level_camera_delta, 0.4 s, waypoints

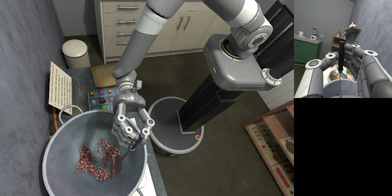R 51 481 132, 18 -16 -97, -96 -23 -15, 9, tips 0 -22 175, 30 11 178, 0 11 178, -30 11 177. Base. Camera 950, 16 86 49, 98 -18 0

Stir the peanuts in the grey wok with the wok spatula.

R510499499482499495491t500529486i500485494m500482491r500487494
